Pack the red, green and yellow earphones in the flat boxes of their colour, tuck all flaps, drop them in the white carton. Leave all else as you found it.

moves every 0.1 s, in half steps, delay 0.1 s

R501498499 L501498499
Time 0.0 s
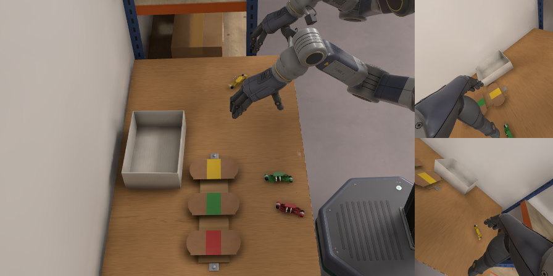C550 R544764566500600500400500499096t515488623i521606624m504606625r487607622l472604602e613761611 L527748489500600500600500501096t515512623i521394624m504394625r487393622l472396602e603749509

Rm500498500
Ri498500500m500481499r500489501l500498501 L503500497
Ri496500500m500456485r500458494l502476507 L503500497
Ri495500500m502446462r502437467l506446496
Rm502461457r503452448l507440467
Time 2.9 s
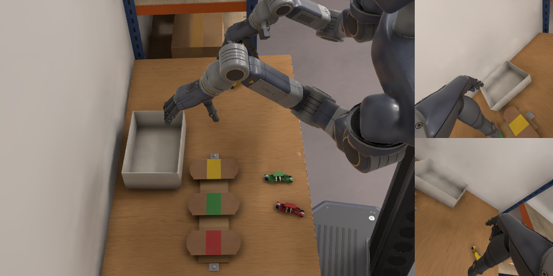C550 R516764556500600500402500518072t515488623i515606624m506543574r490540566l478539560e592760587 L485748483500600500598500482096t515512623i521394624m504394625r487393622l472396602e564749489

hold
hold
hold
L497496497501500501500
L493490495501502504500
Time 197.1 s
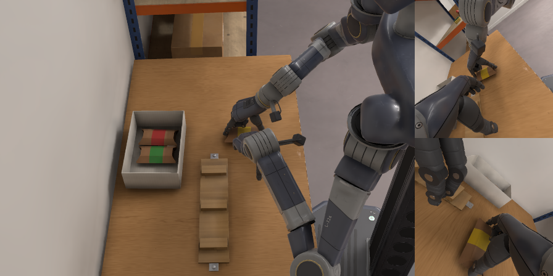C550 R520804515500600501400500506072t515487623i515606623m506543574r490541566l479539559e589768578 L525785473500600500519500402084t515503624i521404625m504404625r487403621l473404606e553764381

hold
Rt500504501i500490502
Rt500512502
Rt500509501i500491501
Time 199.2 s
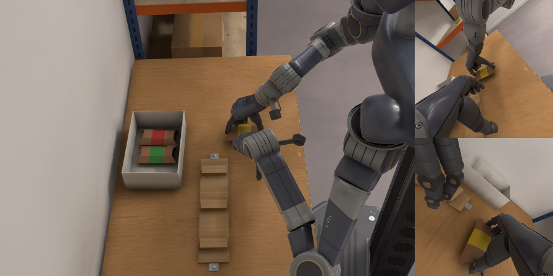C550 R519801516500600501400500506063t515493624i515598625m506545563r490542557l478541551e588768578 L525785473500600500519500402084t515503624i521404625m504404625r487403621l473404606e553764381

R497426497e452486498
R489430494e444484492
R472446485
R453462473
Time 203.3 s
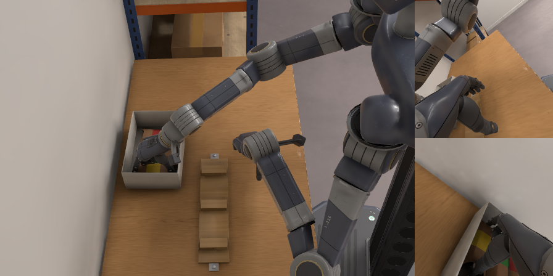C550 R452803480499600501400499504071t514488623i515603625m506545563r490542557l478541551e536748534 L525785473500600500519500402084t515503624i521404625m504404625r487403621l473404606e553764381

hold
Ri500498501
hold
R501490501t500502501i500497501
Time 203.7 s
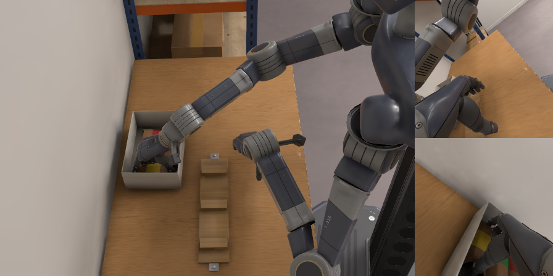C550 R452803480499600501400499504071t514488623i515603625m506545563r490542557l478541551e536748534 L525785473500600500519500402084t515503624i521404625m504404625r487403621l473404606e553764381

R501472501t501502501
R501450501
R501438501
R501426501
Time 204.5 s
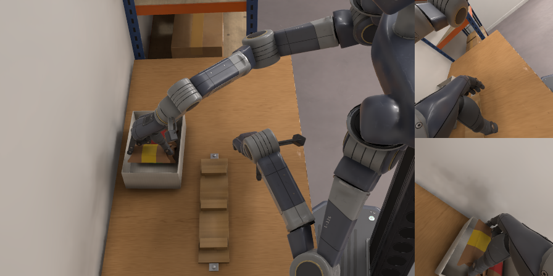C550 R452778480499600501400499504070t515488623i515602625m506545563r490542557l478541551e533739537 L525785473500600500519500402084t515503624i521404625m504404625r487403621l473404606e553764381

R503464500
R503492500
hold
hold
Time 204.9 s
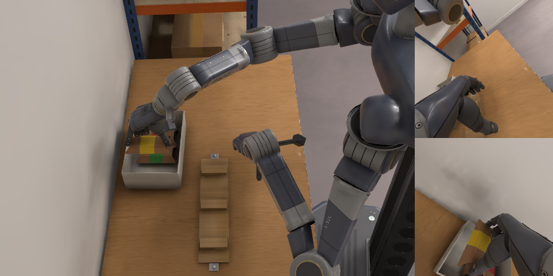C550 R452770480499600501400499504069t514489623i515602625m506545563r490542557l478541551e531735537 L525785473500600500519500402084t515503624i521404625m504404625r487403621l473404606e553764381

hold
Rt501510502i500495501m500499511r501498509l501498508
Rt501515503i500489502m500499508r500499507l501498506
Rt500518503i500484503m500500502r500500501l500500501
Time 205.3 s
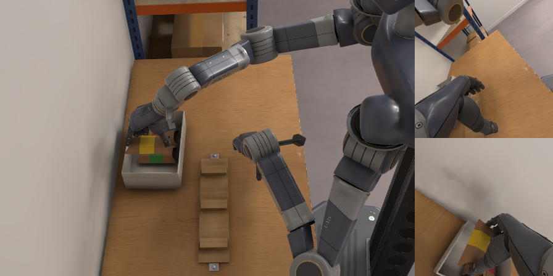C550 R452770480499600501400499504065t515492624i515601625m506543569r490540562l479539556e531735537 L525785473500600500519500402084t515503624i521404625m504404625r487403621l473404606e553764381

Rm500500497l501500498
R501506501m500500497l501501498
R501516501m500500497r500501497l500501498
R504532502497498500500m500500497
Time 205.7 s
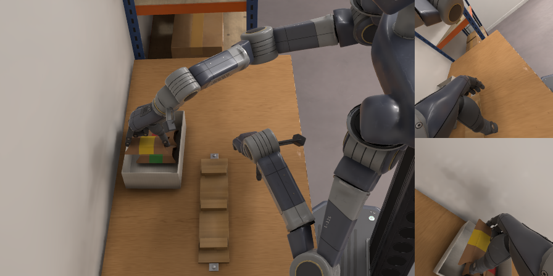C550 R452772480499600501400499504064t514493624i515600625m506544568r490541560l479540555e531736537 L525785473500600500519500402084t515503624i521404625m504404625r487403621l473404606e553764381

R504550502
R503560503497500500500m500501498r500501498l500501498
R501566501e511524500
R503568500
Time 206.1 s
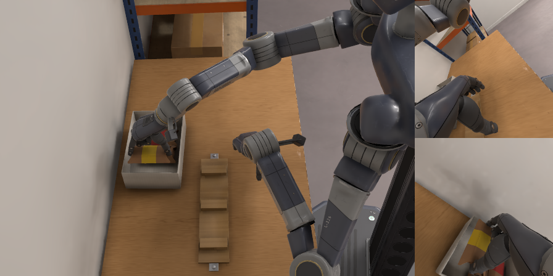C550 R452783480499600499400500503064t514493624i515600625m506544564r490542557l478541552e533741537 L525785473500600500519500402084t515503624i521404625m504404625r487403621l473404606e553764381

R503570503499500501500
R504564502m500501499r500501499l500500499
R503550500
R503534500
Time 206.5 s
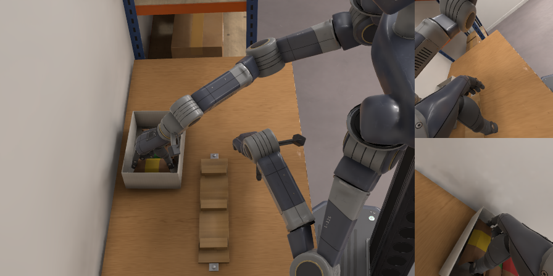C550 R452798480499600499400499503065t514493624i515600625m506545563r490543556l478542551e536747536 L525785473500600500519500402084t515503624i521404625m504404625r487403621l473404606e553764381

R501522501
R501512501
hold
hold
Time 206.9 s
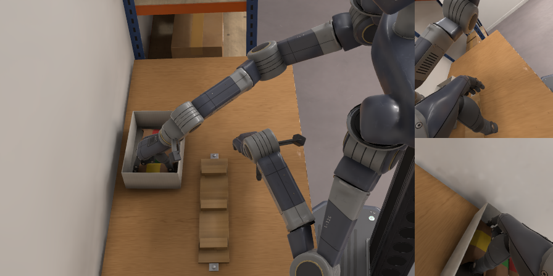C550 R452802480499600499400499503065t514493624i515600625m506546563r490543556l478542551e537749535 L525785473500600500519500402084t515503624i521404625m504404625r487403621l473404606e553764381

hold
Rt500507502i500493502
Rt500499500i500499500
Rt500499500i500501500
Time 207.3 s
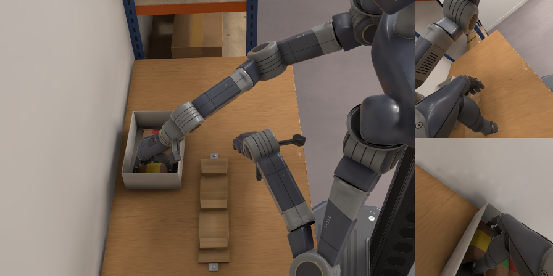C550 R452802480499600499400499503067t514492624i515602625m506546563r490543556l478542551e537749535 L525785473500600500519500402084t515503624i521404625m504404625r487403621l473404606e553764381

Rt500499500i500502500
Rt500499500i500504499
Rt500498500i500504499m500499503r500499502l500499501
Rm500499505r500498506l501497503
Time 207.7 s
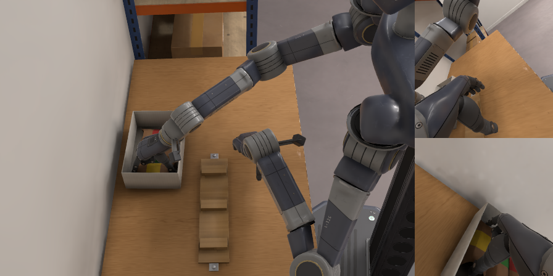C550 R452802480499600499400499503071t514488623i515604624m506546563r490543556l478542551e537749535 L525785473500600500519500402084t515503624i521404625m504404625r487403621l473404606e553764381

Rt501499500m500500506r500499504l500499504
Rm500500506r500497504l501499503
Ri500501500m500499505r500498504l501500505
Rm500499504r500499505
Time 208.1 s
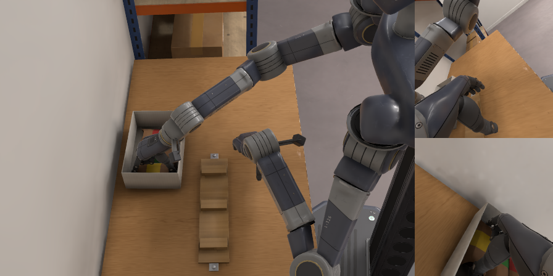C550 R452802480499600499400499503072t515487623i515605624m506545571r490540562l478539555e537749535 L525785473500600500519500402084t515503624i521404625m504404625r487403621l473404606e553764381

Rl500500504
hold
hold
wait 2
R503482503
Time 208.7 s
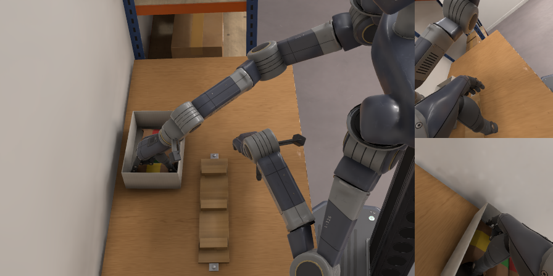C550 R452802480499600499400499503072t515487623i515606624m506544574r490540566l478539560e537749535 L525785473500600500519500402084t515503624i521404625m504404625r487403621l473404606e553764381

R503464503
R501450501
R503444500e487474507
R503434500
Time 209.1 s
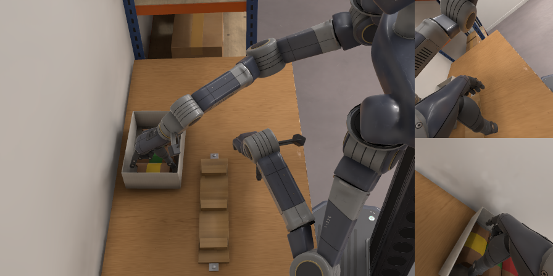C550 R452794480499600498400499503072t515487623i515606624m506544574r490540566l478539560e536747536 L525785473500600500519500402084t515503624i521404625m504404625r487403621l473404606e553764381

R503432500
R501454501
hold
hold
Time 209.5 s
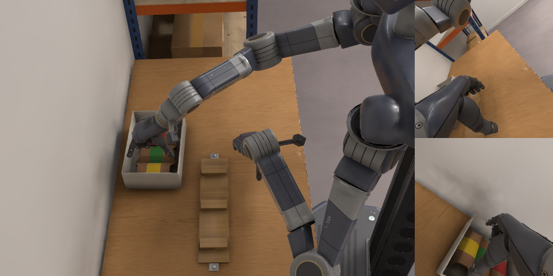C550 R452783480499600499400499503072t515487623i515606624m506544574r490540566l478539560e534742538 L525785473500600500519500402084t515503624i521404625m504404625r487403621l473404606e553764381

hold
R503480500
R504458502
R510436507
R518428516
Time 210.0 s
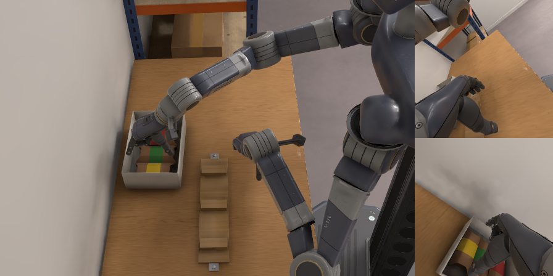C550 R452779480499600498400499503072t515487623i515606624m506544574r490540566l478539560e533740538 L525785473500600500519500402084t515503624i521404625m504404625r487403621l473404606e553764381

R535444535e503488544
R554468556
R568482568
R572488572
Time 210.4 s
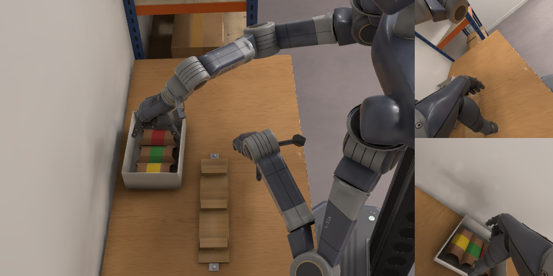C550 R459768487498600499400499503072t515487623i515606624m506544574r490540566l478539560e534739547 L525785473500600500519500402084t515503624i521404625m504404625r487403621l473404606e553764381

R574490574
R571492571e544524565
R557494556e536514551
R541496538
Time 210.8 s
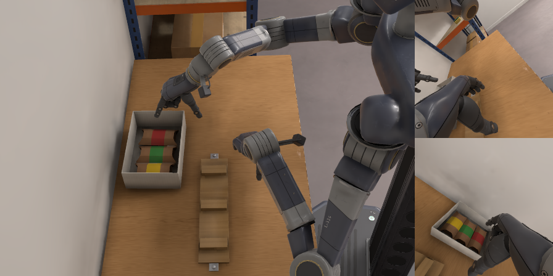C550 R474765503498600498400498503072t515487623i515606624m506544574r490540566l478539560e543745563 L525785473500600500519500402084t515503624i521404625m504404625r487403621l473404606e553764381

R522498518
hold
hold
hold
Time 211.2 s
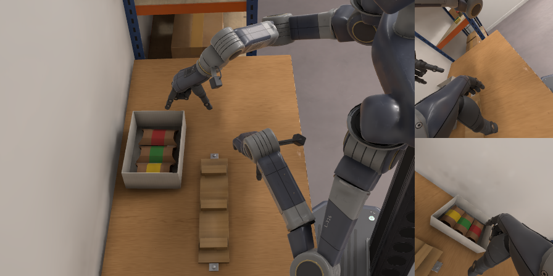C550 R480765508499600498400499503072t515487623i515606624m506544574r490540566l478539560e547747567 L525785473500600500519500402084t515503624i521404625m504404625r487403621l473404606e553764381

hold
hold
hold
hold
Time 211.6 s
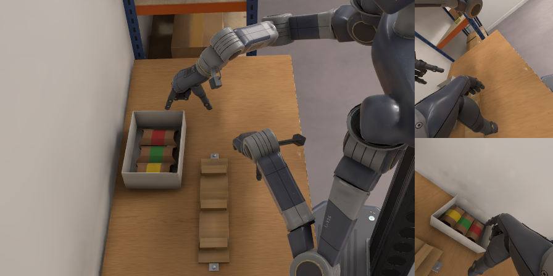C550 R479765508499600498400499503072t515487623i515606624m506544574r490540566l478539560e547747567 L525785473500600500519500402084t515503624i521404625m504404625r487403621l473404606e553764381

hold
hold
hold
hold
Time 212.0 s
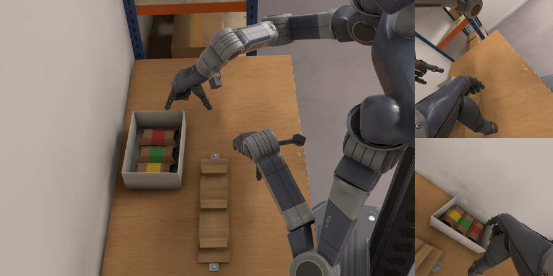C550 R479765508499600498400499503072t515487623i515606624m506544574r490540566l478539560e547747567 L525785473500600500519500402084t515503624i521404625m504404625r487403621l473404606e553764381

done
